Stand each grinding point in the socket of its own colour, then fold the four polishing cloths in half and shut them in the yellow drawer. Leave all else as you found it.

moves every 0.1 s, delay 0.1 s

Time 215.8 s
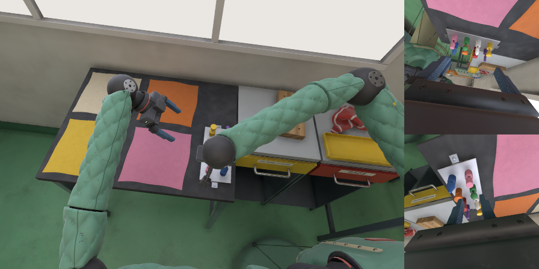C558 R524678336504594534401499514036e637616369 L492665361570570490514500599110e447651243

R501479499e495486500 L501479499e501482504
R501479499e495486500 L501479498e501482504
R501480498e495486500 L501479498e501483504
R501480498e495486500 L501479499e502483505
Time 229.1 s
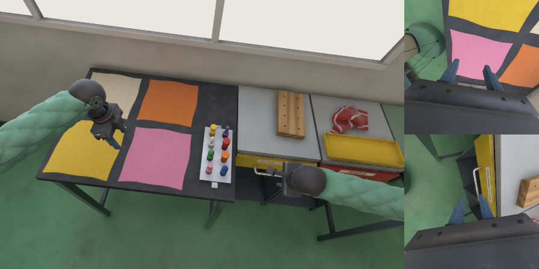C558 R591700326504593536509463593032e702629253 L446674349516599496516502599056e358622253

R512531513504500500500 L508509505501498505500
R513532513504500500500e498514501 L509508505502498506500
R512531512504500500500e497514502 L508508504502498506500
R511531513504500499500 L508508505502498505500
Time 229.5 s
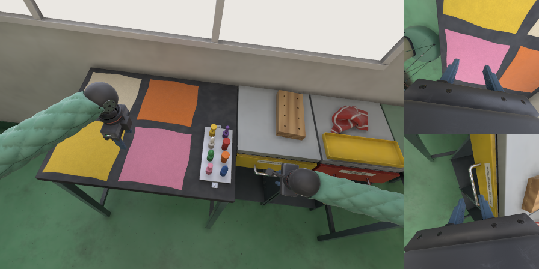C558 R596714332504591541509459591032e702635252 L449678352509600498513501599056e361622258

R511531513504500499500 L508509505501498505500
R511529513504500500500 L508508505501499505500
R509523509503500500500 L506506503501499504500
R507515506502500500500 L504503502501499503500
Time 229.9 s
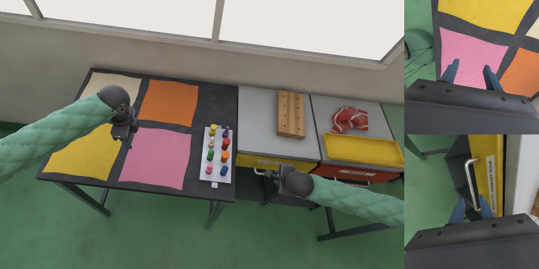C558 R600727337505589545509454589032e702641251 L452683354502600499511501599056e364622262

R503507502
R502502500501500500500 L501498499
hold
L501498499
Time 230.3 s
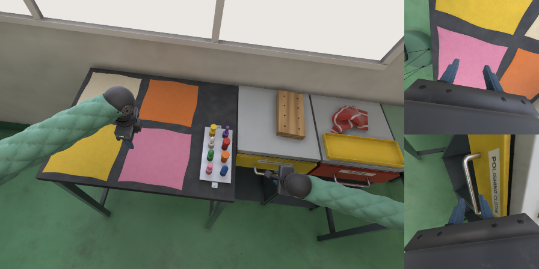C558 R601730339505588547509453588032e702643251 L452683355500600500510500599056e365622263

hold
R501502501
R501506503
R501512506e492506509
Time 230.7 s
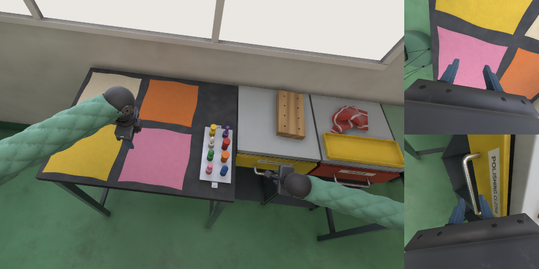C558 R601731339505588547509453588032e702643251 L452683355500600500510500599056e365622263

R501516508e491507510
R501519510e491509510
R501518509
R502515507
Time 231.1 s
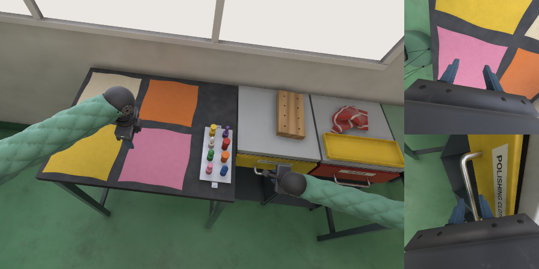C558 R601738343505588547509453588032e700645254 L452683355500600500510500599056e365622263

R502509504
R501503502
R500500500
hold
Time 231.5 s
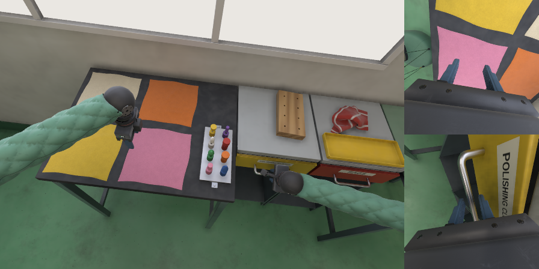C558 R602742345505588547509453588032e698648255 L452683355500600500510500599056e365622263

hold
R501499499500500500494
hold
R501499499500500500494
R500499499500500500494
hold
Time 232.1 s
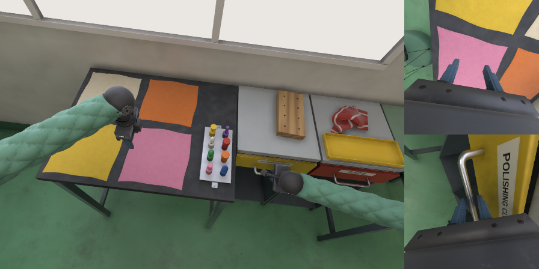C558 R602742345505588547509453588026e698648255 L452683355500600500510500599056e365622263

hold
R501498499500500500494
hold
R501499499500500500495
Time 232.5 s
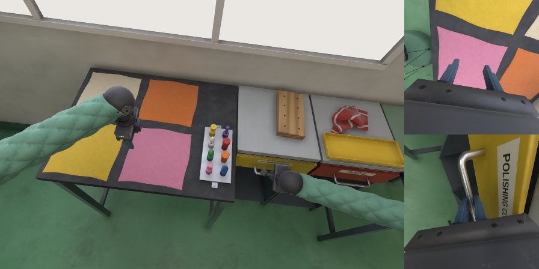C558 R602742345505588547509453588014e698648255 L452683355500600500510500599056e365622263

hold
R500499499500500500496
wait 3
R500499497
R500499495
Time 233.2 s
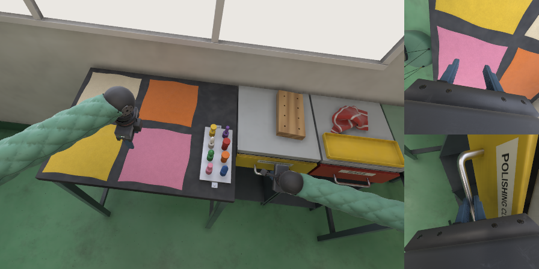C558 R602742345505588547509453588012e698648255 L452683355500600500510500599056e365622263

R500499493
R500499492
R500499492
R500499492
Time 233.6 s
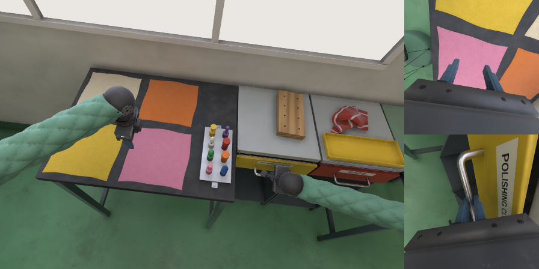C558 R602742343505588547509453588012e699648254 L452683355500600500510500599056e365622263

R500499492
R500499492
R500499492
R500499492
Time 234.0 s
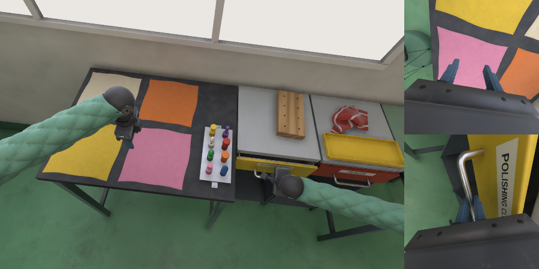C558 R601742341505588547509453588012e699648253 L452683355500600500510500599056e365622263

R500499491
R500499492
R500499492
R500499492
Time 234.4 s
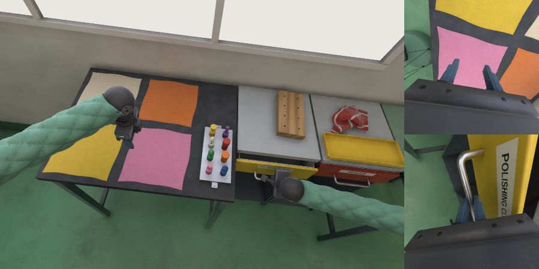C558 R601742338505588547509453588012e700649252 L452683355500600500510500599056e365622263

R500499491
R500499492e499499502
R500499492
R500499492
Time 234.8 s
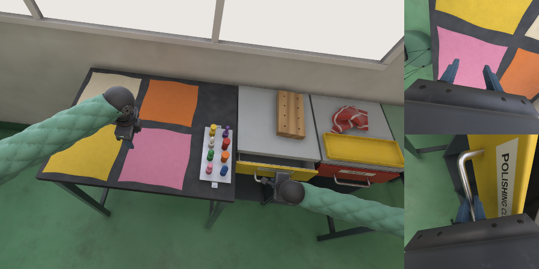C558 R601742336505588547509453588012e701648251 L452683355500600500510500599056e365622263

R500499491
R500499491
R500499492
R500499492
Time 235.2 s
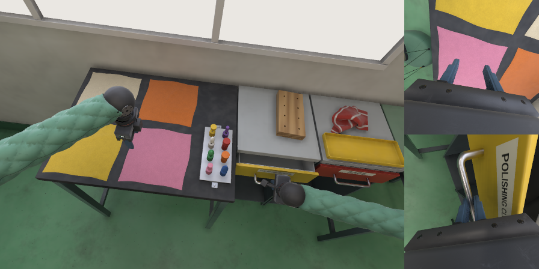C558 R600742333505588547509453588012e701648250 L452683355500600500510500599056e365622263

R500499492
R500499491
R500499492
R500499492
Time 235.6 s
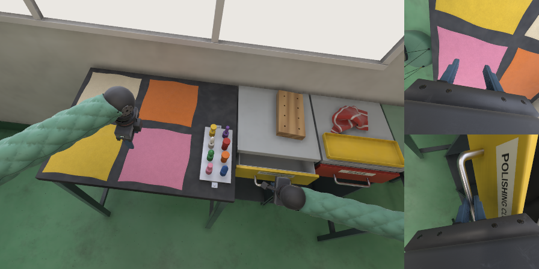C558 R600742331505588547509453588012e702649249 L452683355500600500510500599056e365622263

R500499492
R500499491
R500499492
R500499492
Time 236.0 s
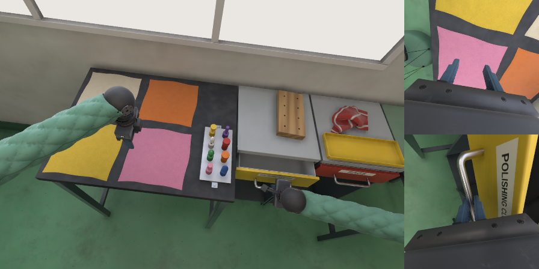C558 R600742328505588547509453588012e703649248 L452683355500600500510500599056e365622263

R500499492
R500499491
R500499491
R500499491
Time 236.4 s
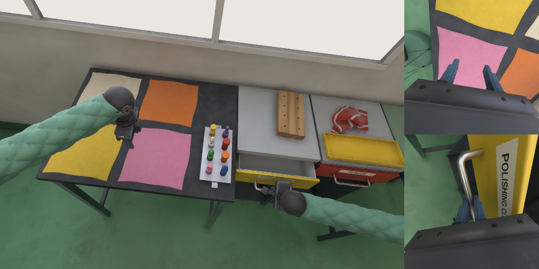C558 R600742326505588547509453588012e703650247 L452683355500600500510500599056e365622263

R500499492
R500499492e499499502
R500499492e499499502
R500499492
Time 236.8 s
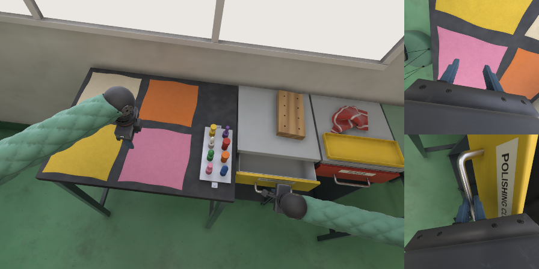C558 R599742323505588547509453588012e704649247 L452683355500600500510500599056e365622263

R500499492
R500499491
R501499491
R501499492
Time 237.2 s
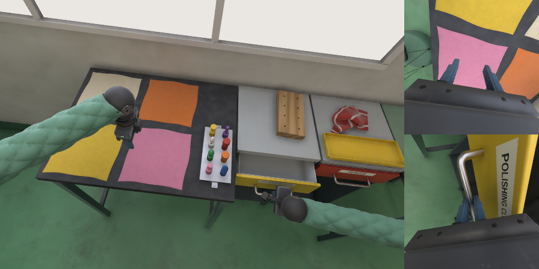C558 R599742321505588547509453588012e704650246 L452683355500600500510500599056e365622263

R501499492
R501499492
R500499491
R501499492
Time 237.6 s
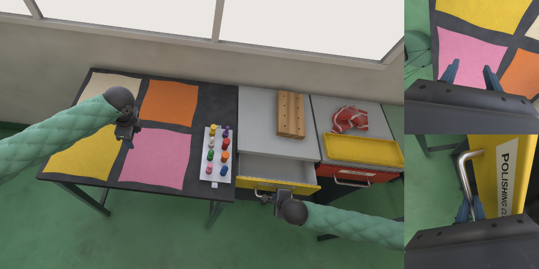C558 R599742318505588547509453588012e705650245 L452683355500600500510500599056e365622263

R501499492
R501499492
R501499492
R501499492
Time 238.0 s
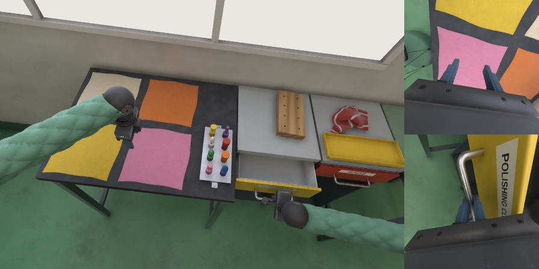C558 R599742316505588547509453588012e705650244 L452683355500600500510500599056e365622263

R501499492
R501499491
R501499492
R501499492e500499501
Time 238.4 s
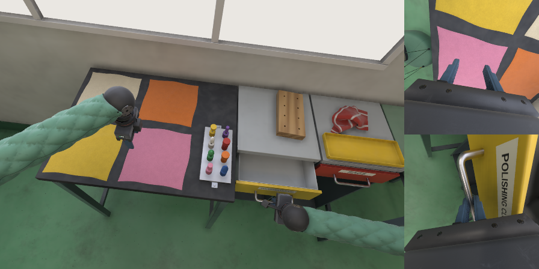C558 R598742313505588547509453588012e706651243 L452683355500600500510500599056e365622263

R501499492e500499501
R501499492
R501499492
R501499491
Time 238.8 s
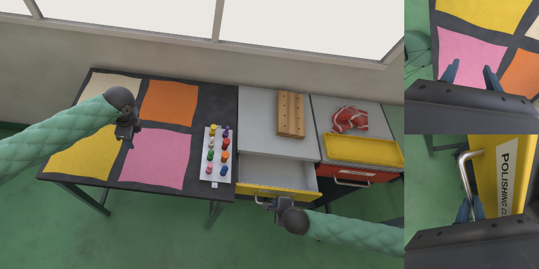C558 R598742311505588547509453588012e706651242 L452683355500600500510500599056e365622263

R501499491
R501499492
R501499492
R501499492
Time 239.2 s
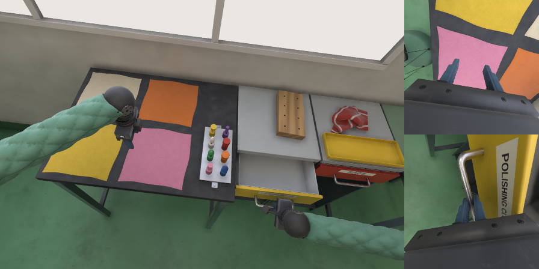C558 R598742308505588547509453588012e707651242 L452683355500600500510500599056e365622263

R501499491
R501499491
R501499491
R501500492
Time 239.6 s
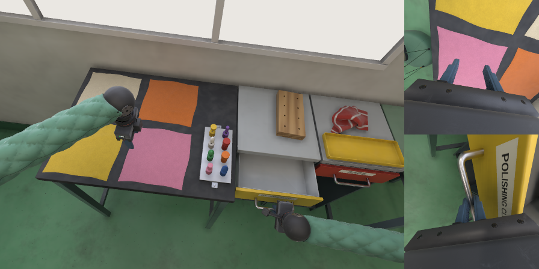C558 R597742306505588547509453588012e707652241 L452683355500600500510500599056e365622263

R501500492
R501499492
R501499492e500499501
R501500492e501498501
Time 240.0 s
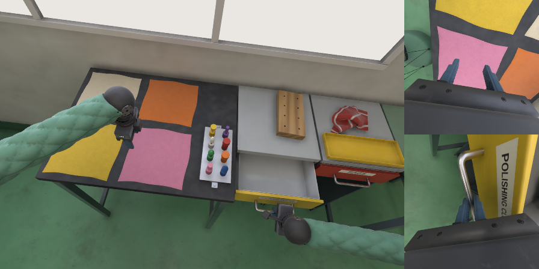C558 R597742303505588547509453588012e708652240 L452683355500600500510500599056e365622263

R501500491
R501499491
R501499491
R501499492
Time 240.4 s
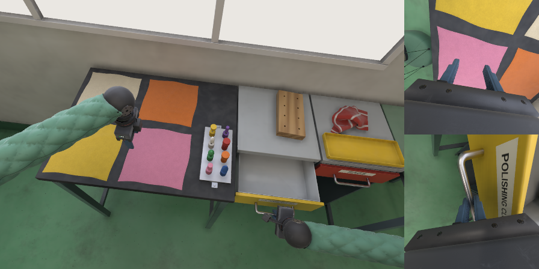C558 R597742301505588547509453588012e708652239 L452683355500600500510500599056e365622263

R501499492500500500500
R501500492
R501499492
R501500492
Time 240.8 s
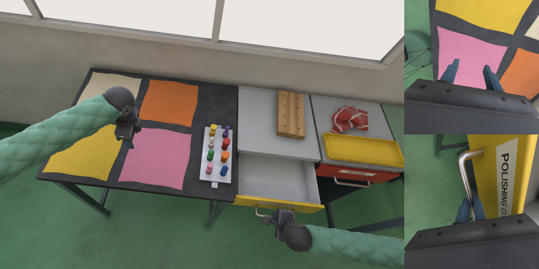C558 R597742298505588547509453588012e708653238 L452683355500600500510500599056e365622263

R501500492
R501500491
R502500492
R502500492
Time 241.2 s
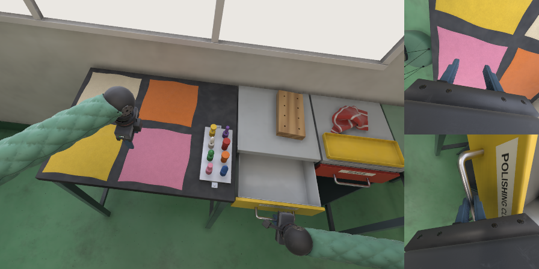C558 R596742296505588547509453588012e709653238 L452683355500600500510500599056e365622263

R502500492
R502500491
R502500492
R502500492
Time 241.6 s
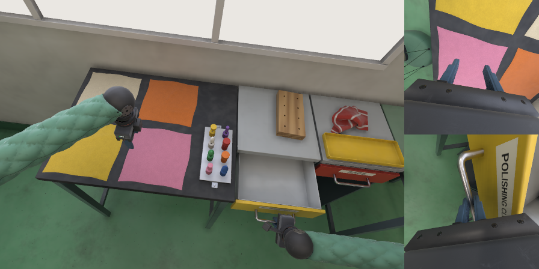C558 R596742293505588547509453588012e709654237 L452683355500600500510500599056e365622263

R502500492
R502500491
R502500492e500499501
R502500492e500499501
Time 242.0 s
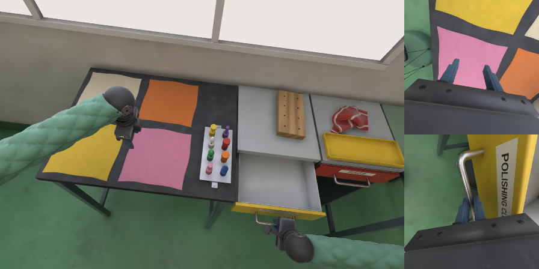C558 R596742291505588547509453588012e709654236 L452683355500600500510500599056e365622263

R502500492e500499501
R502500491
R502500491
R502500491
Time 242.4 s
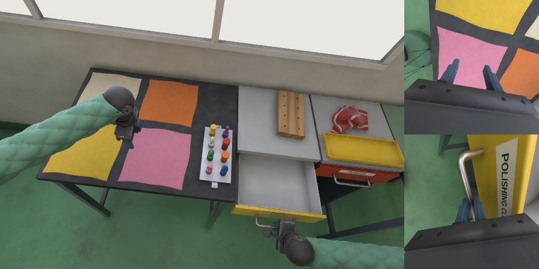C558 R596742289505588547509453588012e710654236 L452683355500600500510500599056e365622263

R502500492
R502500492
R502500492
R502500492
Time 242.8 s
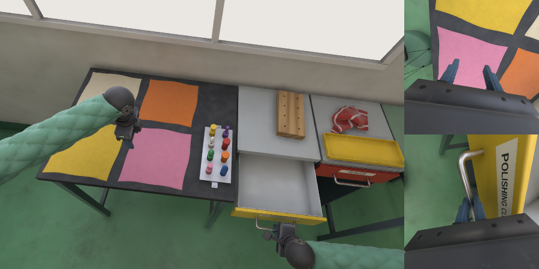C558 R595742286505588547509453588012e710655235 L452683355500600500510500599056e365622263

R502500492
R502500491
R502500491
R502500491
